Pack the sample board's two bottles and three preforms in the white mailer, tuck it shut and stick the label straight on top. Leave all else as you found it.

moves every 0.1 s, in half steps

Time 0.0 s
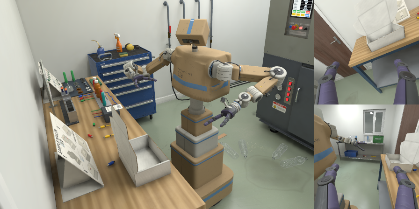C527 R471656642557507418418502443126t500426646i500574647e461671741 L563672521420529447462543582126t500575646i500426647e666636585

R500498502 L502498502
R495496513502502508500
R482494531504506520500
R481494533504508520500e496468538 L500496502
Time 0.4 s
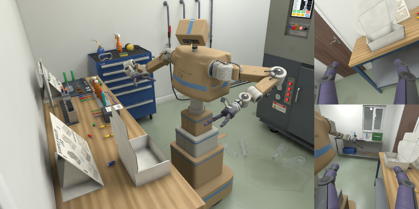C527 R468656645554513417417497445126t500426646i500574647e461669744 L563672521420529447462543582126t500575646i500426647e666636585

R492496518502504510500e497472531
R499498506501500504500t500502500i500498500e497474525
R483494526504506518500t500512500i500488500e499466535
R460490562508514537500
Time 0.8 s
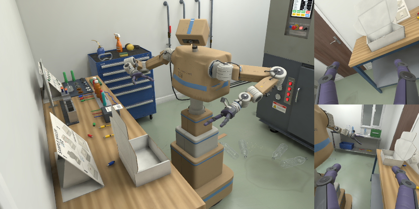C527 R466655648551518416416492447123t500430647i500570647e460662750 L563672521420529447462543582126t500575646i500426647e666636585

R445486586514516552500t500510499i500490499
R442484592517516558500t500507499i500490499
R437482594522516561500t500506500i500489500
R438482589523514558500t500505500i500488500
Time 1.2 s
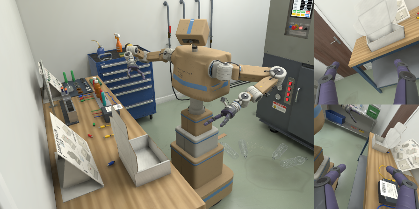C527 R451653668524547415420460455094t500443646i500553647e464645766 L563672521420529447462543582126t500575646i500426647e666636585

R443480584524510554500t500506500i500488500
R448480579525508550500t500507500i500488500e542396544
R447480577529508549500t500508500i500488500e554382539
R446478579534506552500t500508500i500488500e553388527
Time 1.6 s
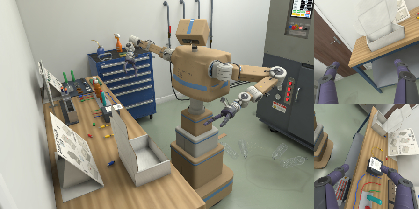C527 R439650685499567426435443450071t500451646i500539647e473624776 L563672521420529447462543582126t500575646i500426647e666636585

R443474584538504553500t500508500i500488500e548402512
R439474585542502552500t500508500i500490500e546408502
R437474587546502551500t500508500i500495500
R437472587548500551500t500512500i500496500
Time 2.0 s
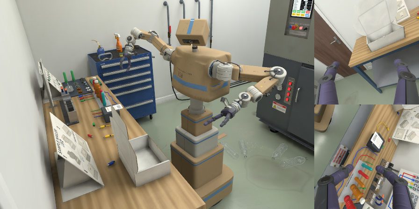C527 R425645704470580449457440432051t500462646i500529647e483605777 L563672521420529447462543582126t500575646i500426647e666636585

R439470585550500549500t500512500
R441470585553500544500t500505499i500490498
R439468587557500543500t500501500i500499500
R439466587558498542500t500506499i500492498
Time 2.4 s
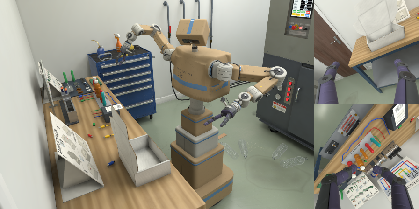C527 R411639722445581479475459412038t500469646i500524646e489592773 L563672521420529447462543582126t500575646i500426647e666636585

R441466585558498541500t500503501i500504501
R446468581557500537500
R451470576554500533500
R460474562545500527500
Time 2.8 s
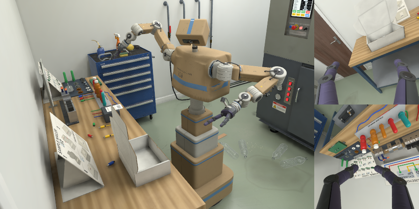C527 R400632738426567507483491402038t500472646i500526647e491585769 L563672521420529447462543582126t500575646i500426647e666636585

R473482543531502518500
R489492523514502509500
R498496509505500505500
R500498502500500502500
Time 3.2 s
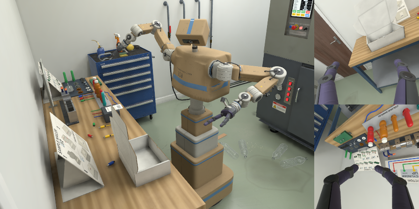C527 R397631743422562513483500401038t500472646i500527647e491584769 L563672521420529447462543582126t500575646i500426647e666636585

hold
hold
R494514491502494500500
R485532479503488497500
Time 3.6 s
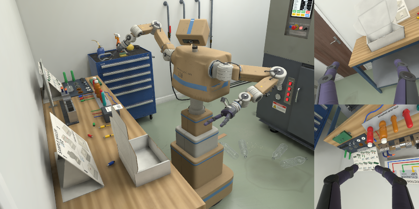C527 R396633741422562512485501401038t500472646i500527647e490585769 L563672521420529447462543582126t500575646i500426647e666636585

R476552466505480495500
R473564459507476494500
R469574453505472497500
R471580451504470499500
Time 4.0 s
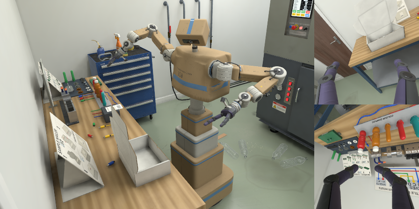C527 R390647732423564501503505400038t500472646i500527647e482591769 L563672521420529447462543582126t500575646i500426647e666636585

R475586450502468502500
R483588452501470504500e469566519
R495586458497472507500e481574527
R508584463494474510500e497576533
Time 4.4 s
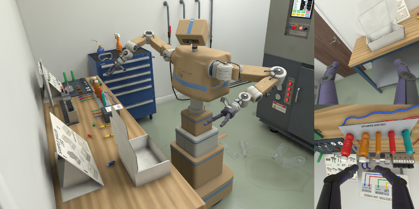C527 R387665723423562486523506403038t500472646i500527647e476604772 L563672521420529447462543582126t500575646i500426647e666636585

R526582470490476512500e513556532
R538574479488480513500e522524524
R543558493488486511500
R537536502490490508500
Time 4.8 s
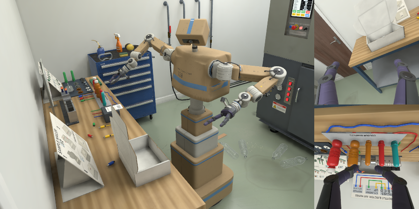C527 R394680719421555472534501406038t500472646i500527647e478611777 L563672521420529447462543582126t500575646i500426647e666636585

R523518503
hold
hold
R502498500
R500498498
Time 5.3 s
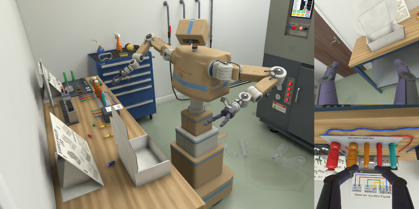C527 R396681719421553470536500407038t500472646i500527647e480611778 L563672521420529447462543582126t500575646i500426647e666636585

R489506494
R473516490
R460526484
R449532481
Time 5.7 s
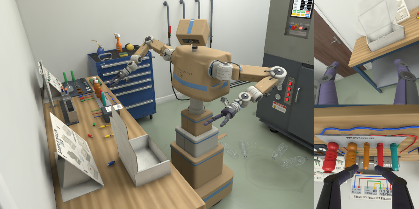C527 R392684718421553470536500407038t500472646i500527647e476618777 L563672521420529447462543582126t500575646i500426647e666636585

R444534479
R446534479
R448532479
R451530480
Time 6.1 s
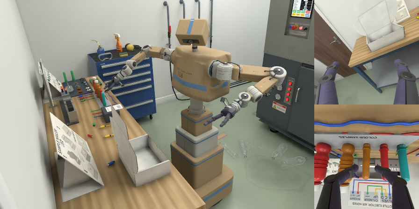C527 R379693713421553469536500407038t500472646i500527647e470636774 L563672521420529447462543582126t500575646i500426647e666636585

R457524483
R466520485t500506500i500495500
R473514490
R482510494498502500500t500506500i500495500
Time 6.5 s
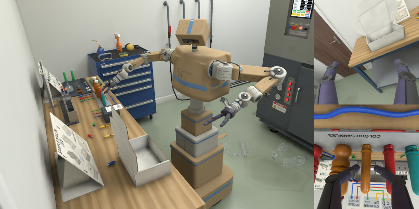C527 R371698709421553469536500407031t500477646i500524647e467647768 L563672521420529447462543582126t500575646i500426647e666636585

R491504498t500506500i500495500
Rt500506500i500495500
Rt500506500i500495500
Rt500502499i500497499
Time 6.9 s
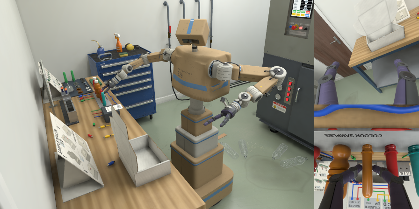C527 R370698709421553470535499407022t500482647i500520647e466648767 L563672521420529447462543582126t500575646i500426647e666636585

Rt500505498i500492497
Rt500508496i500487495
R504496501t500509496i500486495
R504494501t500510496
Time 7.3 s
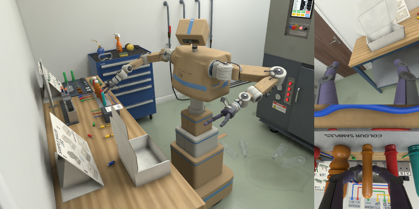C527 R370699709421553470535499406019t500483646i500519646e466648767 L563672521420529447462543582126t500575646i500426647e666636585

Rt500509497
hold
hold
hold
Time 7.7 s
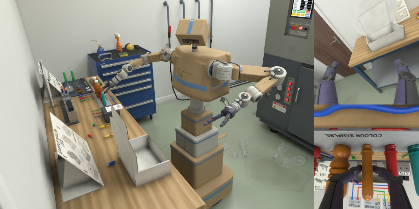C527 R370698709421553470535499406016t500485646i500517646e466648768 L563672521420529447462543582126t500575646i500426647e666636585

R502484500
R506472501502498500500t500506498i500490497
R517464504505494497500t500504499i500494498
R530464508507492494500t500503499i500495499
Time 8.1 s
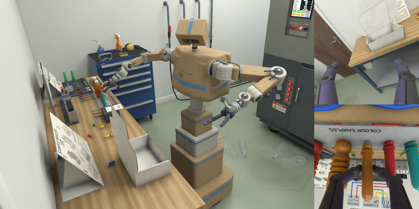C527 R371694709422554469537501407017t500484646i500518646e467645769 L563672521420529447462543582126t500575646i500426647e666636585

R541470507508488492500
R542482505510486492500
R527492502507490494500t500505498i500493497
Rt500504499i500494498
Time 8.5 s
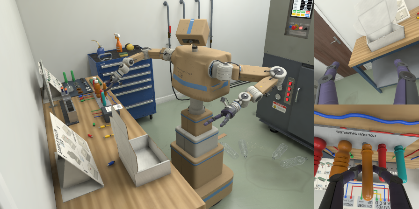C527 R378691710427560467544504410017t500484646i500518646e469638772 L563672521420529447462543582126t500575646i500426647e666636585

Rt500503499i500495498
L502498502
R502496502
R502488502e500494500 L502490502e501480494
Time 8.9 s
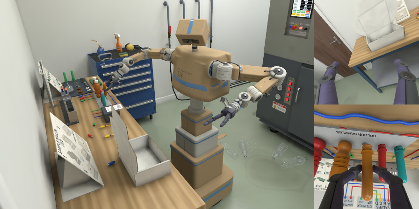C527 R378691710427560467544504410018t500484646i500518646e469638772 L563672521420529447462543582126t500575646i500426647e666636585

R502476500e500484500 L502478502e499454484
R502462500e500472500 L502464500e497434478
R502452500e500464500 L502454500e497422478
R502444502e500458500 L504446501e496420482
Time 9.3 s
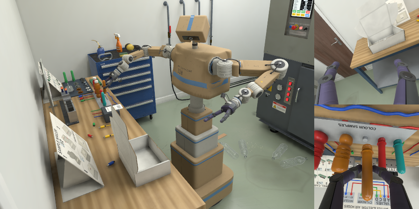C527 R378683710427560467544504410018t500484646i500518646e469633772 L563664521420529447462543582126t500575646i500426647e666624582

R502444502e500456500 L502446502e495426485
R502454502e500460500 L502454502e495440489
R502464500e500468500 L502464500e495454489
R502464502e500470500 L502466500e498458490
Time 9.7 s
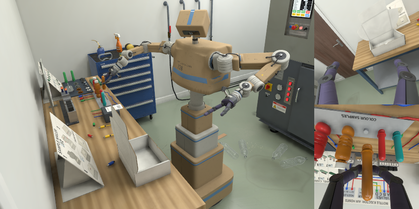C527 R378674710427560467544504410018t500484646i500518646e469624772 L563655521420529447462543582126t500575646i500426647e665610579

R502458502e500466500 L502460500e498452490
R502456502e500462500 L502458502e495446489
R502458500e500462500 L502458502e495446489
R504460499e500464500 L502460502e495448489
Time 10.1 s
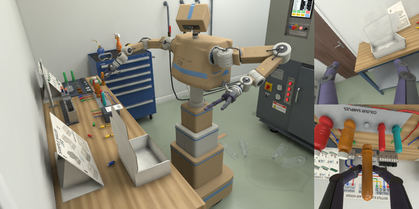C527 R378667710427560467544504410018t500484646i500518646e469617772 L563648521420529447462543582126t500575646i500426647e664599577

R504458499e500462500 L502458502e494446489
R502456502e500462500 L504458501e494446489
R502456502e500462500 L504458499e493444485
R502458502e500462498 L502458500e490442482
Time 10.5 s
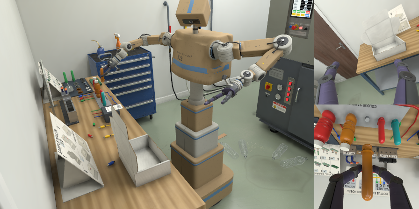C527 R378658710427560467544504410018t500484646i500518646e469609772 L563639521420529447462543582126t500575646i500426647e663588575

R502464500e500464498 L502464502e489446478
R502476500e500474498 L502478502e487458476
Re500488500 Le490476482
hold
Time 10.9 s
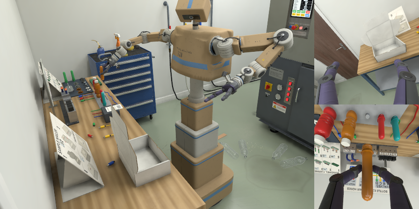C527 R378654710427560467544504411018t500484646i500518646e469604772 L563635521420529447462543582126t500575646i500426647e661579570

hold
hold
hold
B501500502
B503500508
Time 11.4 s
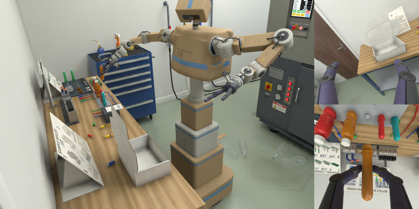C527 R378654710427560466545504411018t500484646i500518646e469604772 L563635521420529447462543582126t500575646i500426647e661579570

B506501518
B509502530
L502498498 B513503541
B516503551
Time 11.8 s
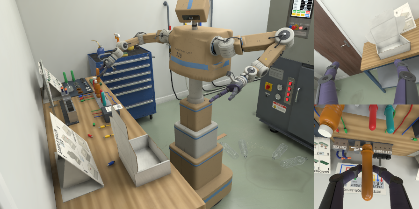C527 R373654693430560461551504414018t500484646i500518646e458604762 L572635519425529441455543578126t500575646i500426647e665579576

B519504560
B522504568
B524505573
B525506580
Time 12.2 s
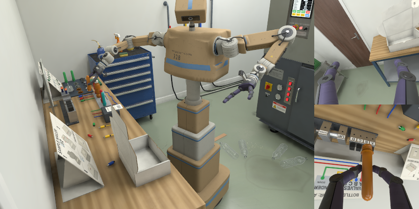C527 R365654657437560450564504423018t500484646i500518646e436604734 L589635517435529430444543570126t500575646i500426647e673579590

B526506583
B526506584
B527506584
B526506581
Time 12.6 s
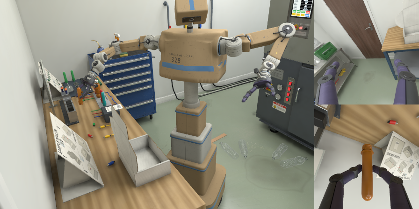C527 R366654596453560436582504443018t500484646i500518646e416604694 L619635520456529415427543553126t500575646i500426647e681579610

B525505578
B523505573
B521504565
B518504557
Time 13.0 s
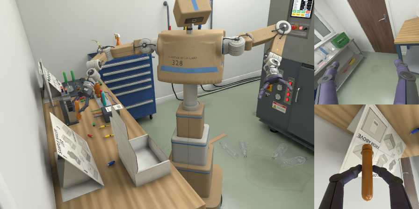C527 R378654549467560427592504462018t500484646i500518646e406604655 L641635528475529408418543536126t500575646i500426647e682579630

B515503549
B512503540
B509502527
B505501516
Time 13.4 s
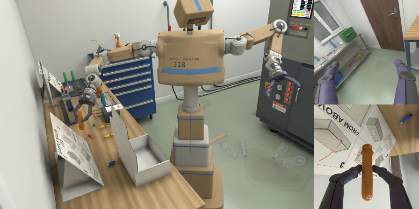C527 R389654524476560424596504473018t500484646i500518646e404604633 L653635535486529405414543527126t500575646i500426647e682579640

hold
hold
hold
hold
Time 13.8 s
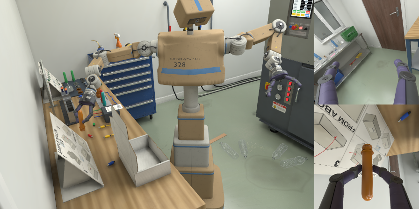C527 R390654522477560423596504474018t500484646i500518646e404603631 L654635536487529405413543525126t500575646i500426647e682579641

hold
R517490511507490505500 Lt500491500i500510500
R532480524515476511500 Lt500488500i500512500
R551466538522462516500t500504499i500495499 Lt500489500i500511500
